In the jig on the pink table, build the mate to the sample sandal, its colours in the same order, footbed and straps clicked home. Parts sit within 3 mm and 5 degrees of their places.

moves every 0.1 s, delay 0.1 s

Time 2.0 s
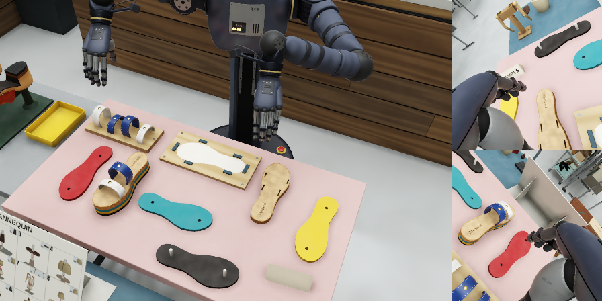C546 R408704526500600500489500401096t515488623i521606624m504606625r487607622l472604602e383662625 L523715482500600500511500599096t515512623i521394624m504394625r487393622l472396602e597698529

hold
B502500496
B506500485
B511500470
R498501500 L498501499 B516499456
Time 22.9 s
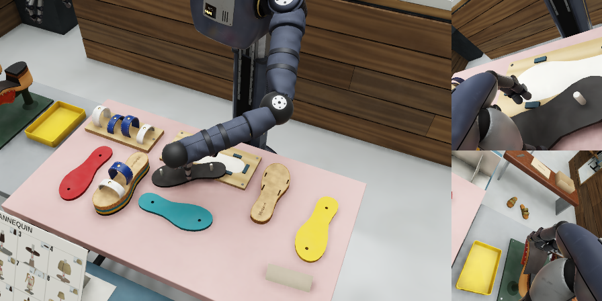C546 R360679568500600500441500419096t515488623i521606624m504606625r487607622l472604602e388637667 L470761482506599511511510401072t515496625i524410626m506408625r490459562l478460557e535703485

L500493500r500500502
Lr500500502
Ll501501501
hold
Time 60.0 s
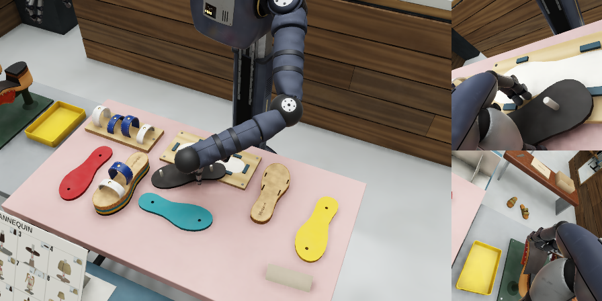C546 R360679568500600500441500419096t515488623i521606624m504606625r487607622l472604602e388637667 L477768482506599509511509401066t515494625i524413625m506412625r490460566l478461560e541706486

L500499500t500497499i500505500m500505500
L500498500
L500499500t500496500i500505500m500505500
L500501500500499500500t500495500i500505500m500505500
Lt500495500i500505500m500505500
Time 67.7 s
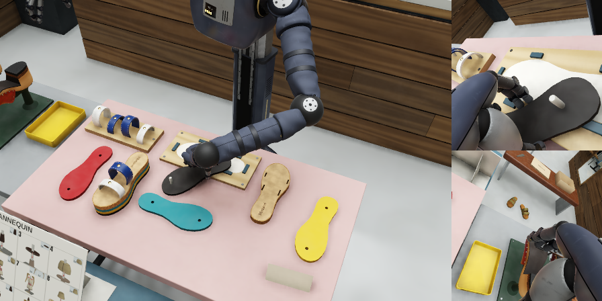C546 R360679568500600500441500419096t515488623i521606624m504606625r487607622l472604602e388637667 L481767484506599508546505411053t515487624i524420625m506419625r490460566l479461559e556706487

Lm500511498r500500497
Lt502477496i499513499m499513498r500500497l501499498
Ll501500498
L500498501499500501500t501479496r500500497l500500498
L501497501497500503500r500499497l500500498
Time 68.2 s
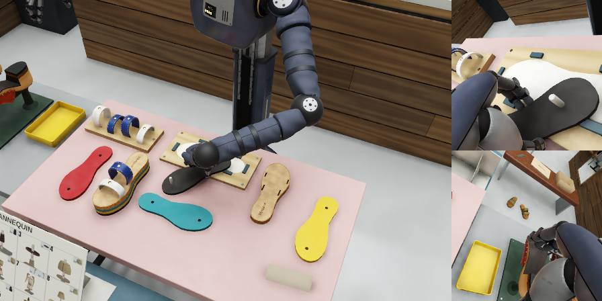C546 R360679568500600500441500419096t515488623i521606624m504606625r487607622l472604602e388637667 L481767484506599508545505411046t516484624i523423625m506422625r490460561l479460555e556706487

L502495502495501505500
L503495503494502506500t501479496r500499497l500499498
L504496505495506505500
L506497507498511504500
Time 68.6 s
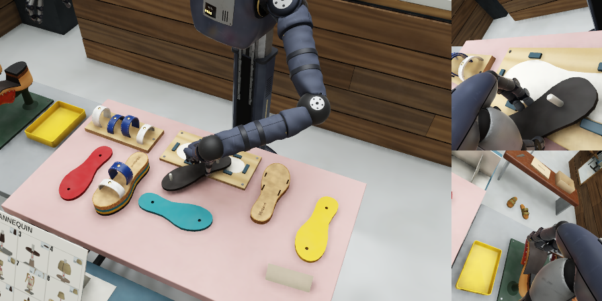C546 R360679568500600500441500419096t515488623i521606624m504606625r487607622l472604602e388637667 L482766485499600501543501410043t516482624i523424625m506423625r490459558l478460553e561705488

L508498509500517502500r500499499l500499499
L510499511500521500500t500478496i499513498m500513497
L511499513500524500500
L511499514500525500500t500479495r500498499
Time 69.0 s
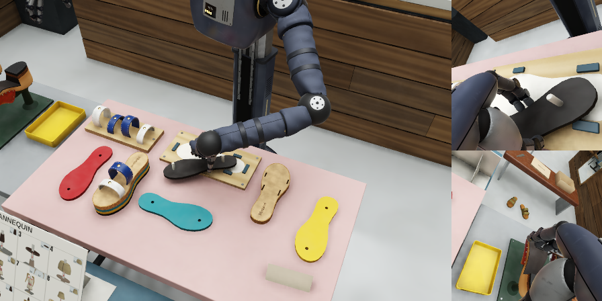C546 R360679568500600500441500419096t515488623i521606624m504606625r487607622l472604602e388637667 L485765489497600500517501402041t515481624i523426625m506425625r490458556l478459551e561705488

L511500513500525500500
L511500512500524500500
L510500511500522500500
L508500511500519499500
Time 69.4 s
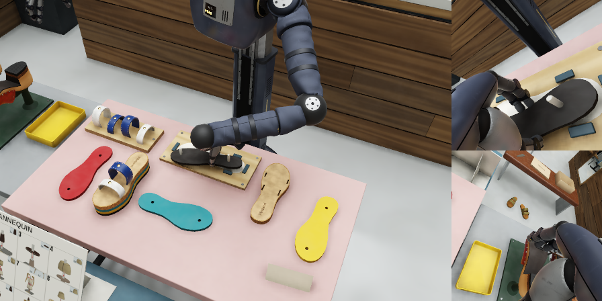C546 R360679568500600500441500419096t515488623i521606624m504606625r487607622l472604602e388637667 L490765495496600501480501402039t515480624i523427625m506425625r490457556l478458551e558705487

L506500508500515499500
L504500505500510499500e495498498
L502500502500505499500e497497498
L501500501
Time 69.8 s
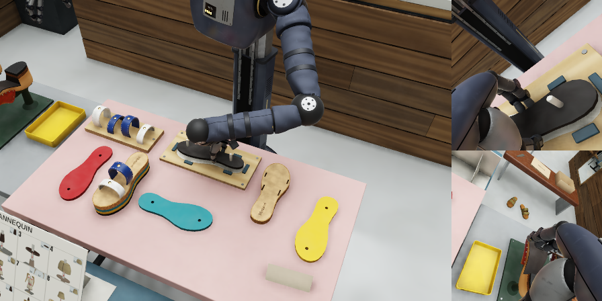C546 R360679568500600500441500419096t515488623i521606624m504606625r487607622l472604602e388637667 L492765498498600502461501408038t515479624i523427625m506426625r490457556l478458551e556705487

hold
hold
L501501500500498502500
L501502500500497504500
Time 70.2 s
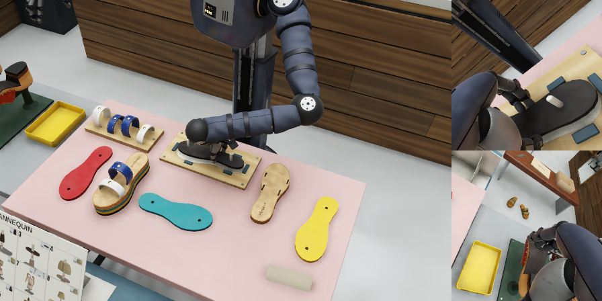C546 R360679568500600500441500419096t515488623i521606624m504606625r487607622l472604602e388637667 L492765498498600502461501408038t515479624i523427625m506426625r490457556l478458551e555705486

L501503500
L500504500
L500504500
L500504500
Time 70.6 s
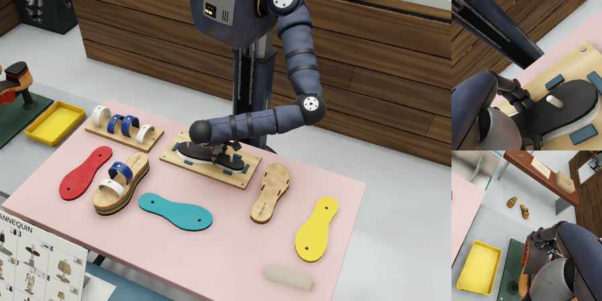C546 R360679568500600500441500419096t515488623i521606624m504606625r487607622l472604602e388637667 L493767498495600502463500407038t515479624i523427625m506426625r490457556l478458551e557705487

hold
hold
L500501500t501485497i499507499m500508498
Lt500495499i500502499m500503499
Lt500501500i500499500m500499500
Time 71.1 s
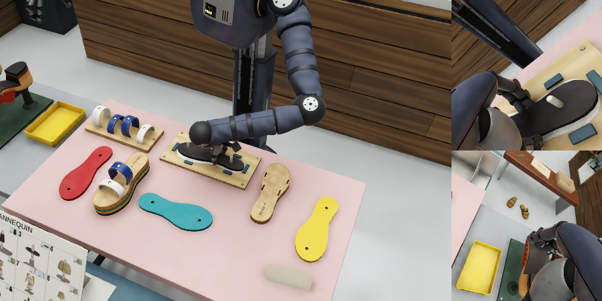C546 R360679568500600500441500419096t515488623i521606624m504606625r487607622l472604602e388637667 L493768498495600502463500407038t515479624i523427625m506426625r490457556l478458551e557705487

Lt500502500i500498500m500498500
Lt500502500i500496501m500497500
L500498500t500502500i500495501m500496500
L501490500t501511500i500485500m500489500r500502504l500501501
